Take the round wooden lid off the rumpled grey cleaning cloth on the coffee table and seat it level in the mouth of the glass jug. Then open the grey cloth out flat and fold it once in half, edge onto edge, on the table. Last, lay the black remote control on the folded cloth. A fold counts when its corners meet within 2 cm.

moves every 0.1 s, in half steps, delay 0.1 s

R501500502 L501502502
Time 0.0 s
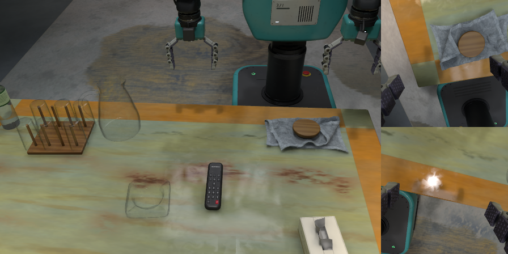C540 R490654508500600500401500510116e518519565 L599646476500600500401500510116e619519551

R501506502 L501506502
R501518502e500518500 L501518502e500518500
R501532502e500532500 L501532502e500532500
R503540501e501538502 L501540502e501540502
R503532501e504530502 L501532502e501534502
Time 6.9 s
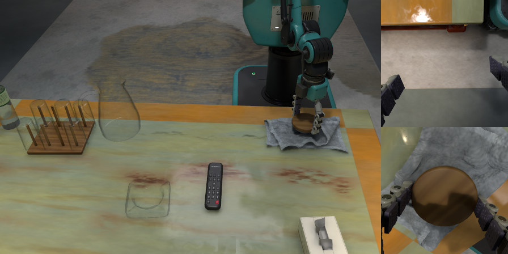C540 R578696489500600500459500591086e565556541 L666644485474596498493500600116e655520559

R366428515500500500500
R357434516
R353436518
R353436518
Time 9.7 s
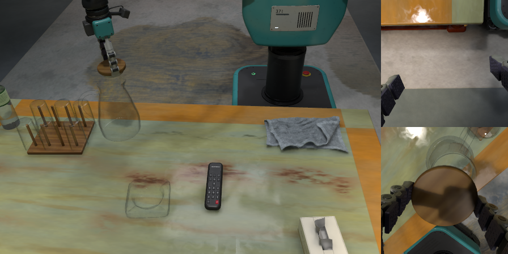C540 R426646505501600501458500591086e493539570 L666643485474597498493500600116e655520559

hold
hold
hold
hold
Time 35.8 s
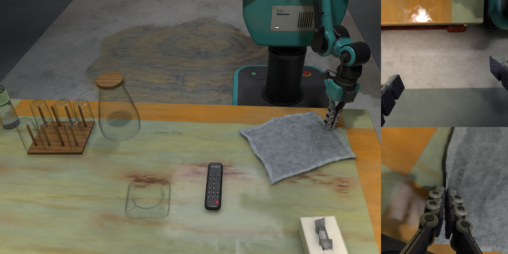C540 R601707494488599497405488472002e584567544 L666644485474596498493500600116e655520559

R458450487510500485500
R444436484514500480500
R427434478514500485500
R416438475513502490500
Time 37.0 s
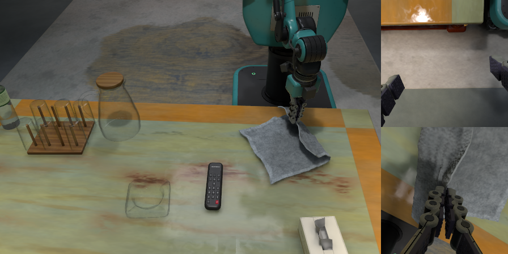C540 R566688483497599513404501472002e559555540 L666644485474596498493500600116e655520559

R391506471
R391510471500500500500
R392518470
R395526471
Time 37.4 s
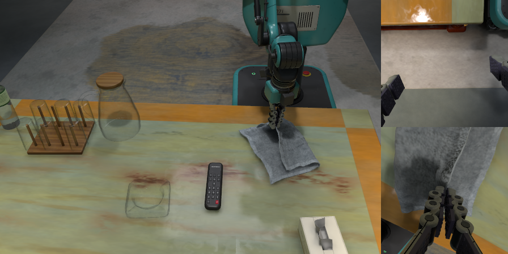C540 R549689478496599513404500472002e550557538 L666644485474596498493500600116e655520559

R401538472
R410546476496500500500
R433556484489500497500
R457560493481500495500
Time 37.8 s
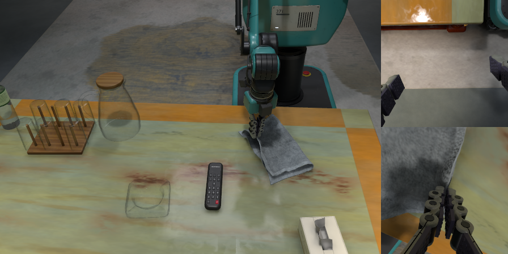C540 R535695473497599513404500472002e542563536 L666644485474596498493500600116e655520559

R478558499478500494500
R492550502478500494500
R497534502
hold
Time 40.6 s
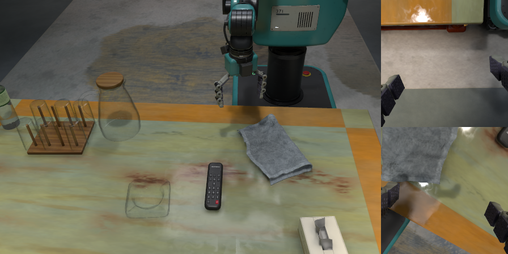C540 R525672487500600499404500472116e535537549 L666644485474596498493500600116e655520559

hold
hold
hold
hold
R491508489497504499464
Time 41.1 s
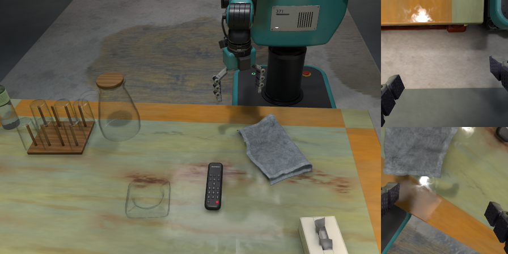C540 R524670489500600500404500472116e534534552 L666644485474596498493500600116e655520559

R485518474493508500500
R471532450487516498500
R459546429483522498500
R448556410478528499500
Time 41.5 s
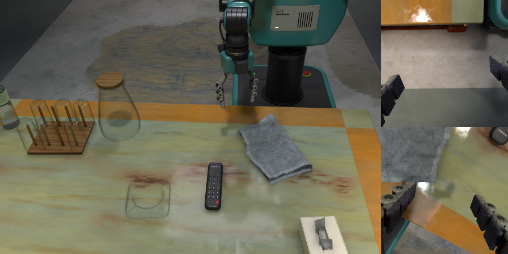C540 R522672485500600496403500477080e533536550 L666644485474596498493500600116e655520559

R441562398476530498500
R438566393474532499500
R438566393471532498500
R440564396474532499500
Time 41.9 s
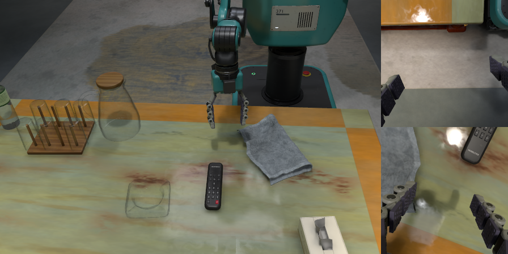C540 R513681470500599485400499492080e529546545 L666644485474596498493500600116e655520559

R445558405474530499500
R455548422478524499500
R466536441483518498500
R480522465488512500500
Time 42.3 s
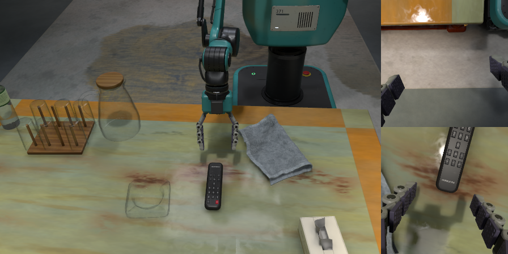C540 R505690455498596473400500507080e525559540 L666644485474596498493500600116e655520559

hold
hold
hold
hold
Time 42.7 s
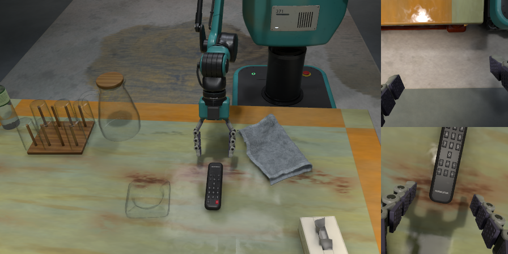C540 R504692452497595469401500511080e524563539 L666644485474596498493500600116e655520559

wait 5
R500520500502500499488
R499540498504500500500
R500560496506500499500
R500572496506500499500
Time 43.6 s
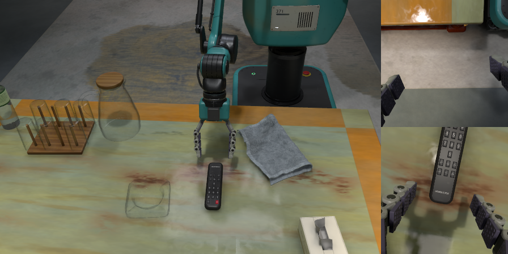C540 R504694452497595470401500511080e524565538 L666644485474596498493500600116e655520559

R499568498
R500558500
R498540501
hold
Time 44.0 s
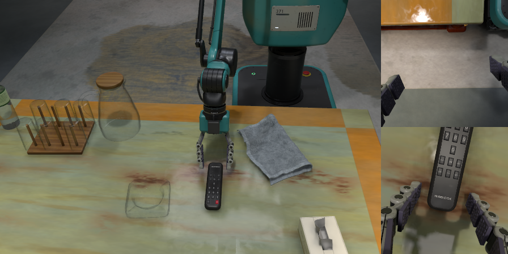C540 R504704451497596473401500511068e523574536 L666644485474596498493500600116e655520559

hold
R501502502500500500462
hold
R501500502
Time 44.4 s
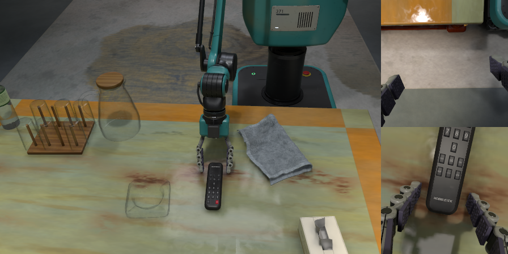C540 R503707451497596473401500511068e523577536 L666644485474596498493500600116e655520559

hold
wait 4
R500486500
R501468502
R514442508
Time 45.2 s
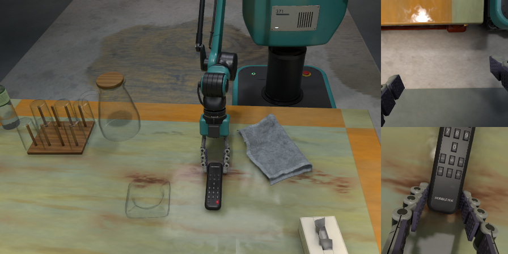C540 R504706451497596473401500511045e523577536 L666644485474596498493500600116e655520559

R532426516
R566436531500504500500
R595460544500506500500
R619482554500508500500
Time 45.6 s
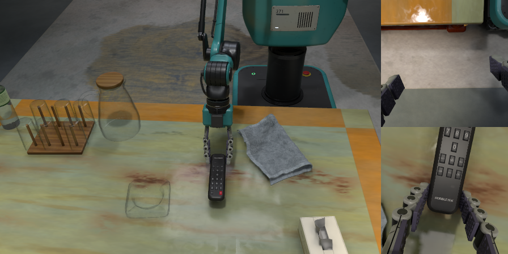C540 R507697453497596473401500511045e525567537 L666644485474596498493500600116e655520559

R628494558500508500500
R632498560500508500500
R633500562500508500500
R631500563500508500500
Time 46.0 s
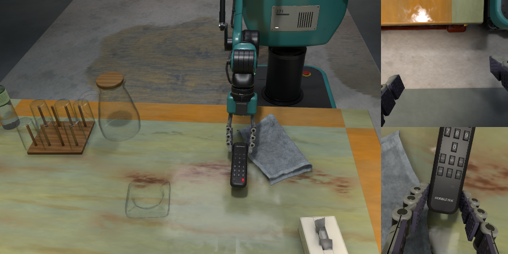C540 R526695461495596473401500516045e536560538 L666644485474596498493500600116e655520559

R630502561502508499500
R618512556502506499500
R602528549502506499500
R570542533
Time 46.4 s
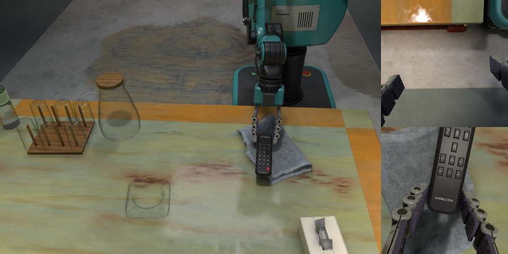C540 R545695470494596473402499520045e548556538 L666644485474596498493500600116e655520559

R539550519
R515548510
R505542504
R501528502
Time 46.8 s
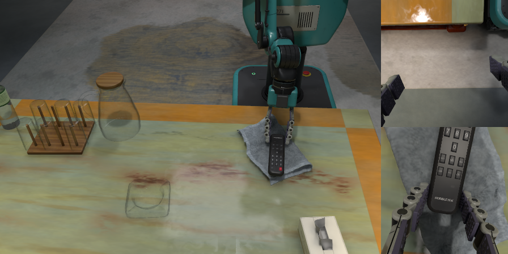C540 R554701474493596474402499522045e554562537 L666644485474596498493500600116e655520559

hold
hold
hold
hold
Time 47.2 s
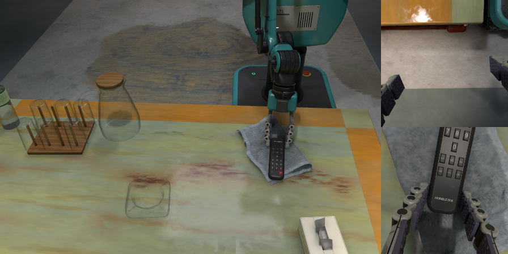C540 R554705475494596474402500522045e554565536 L666644485474596498493500600116e655520559

hold
hold
R498502501
hold
hold
R498502501500500500519
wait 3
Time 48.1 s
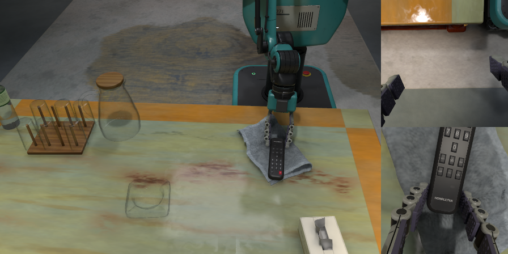C540 R554705475494596473402500522053e554565536 L666644485474596498493500600116e655520559

hold
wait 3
R499492503
R500478507
R500452512499500498526
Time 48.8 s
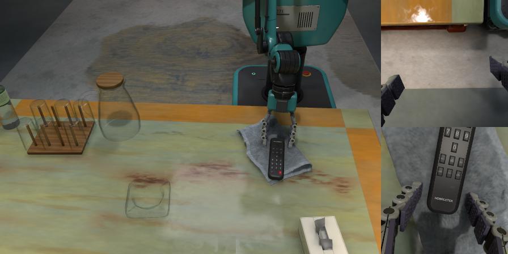C540 R554705475494596474402499522065e554565536 L666644485474596498493500600116e655520559

R502424515
R503396517
R503376517
R502370515
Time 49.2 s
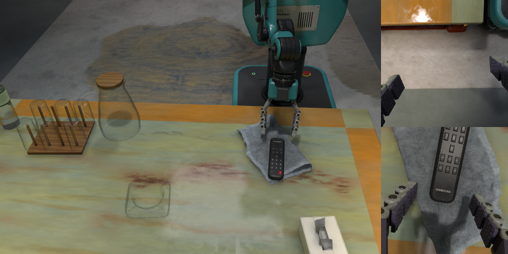C540 R555693476494596473402500522088e554555539 L666644485474596498493500600116e655520559

R500372512
R499388510
R500412507
R500440504
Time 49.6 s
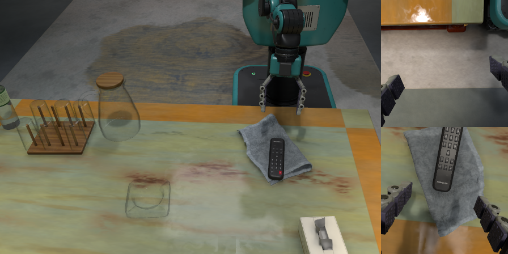C540 R555674478494596474402500522091e553538548 L666644485474596498493500600116e655520559

R499466503
hold
hold
hold
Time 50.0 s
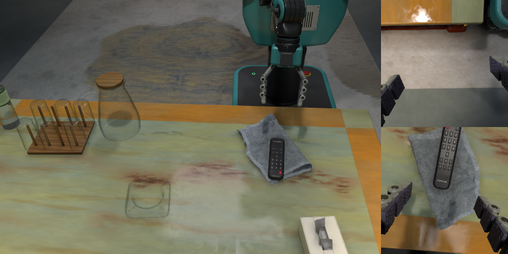C540 R555668478494596473402500522091e553532553 L666644485474596498493500600116e655520559

hold
hold
hold
hold
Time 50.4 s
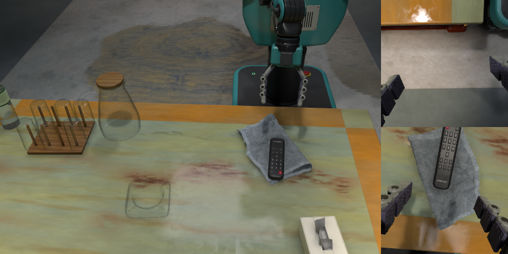C540 R555668478494596473402500522091e553532553 L666644485474596498493500600116e655520559

hold
hold
hold
hold
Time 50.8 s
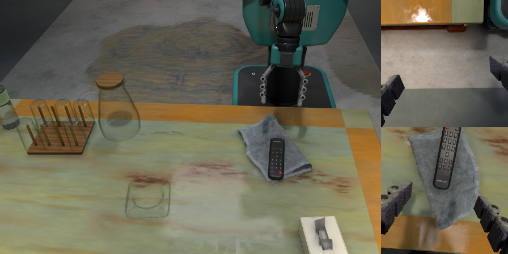C540 R555668478494596473402500522091e553532553 L666644485474596498493500600116e655520559

done
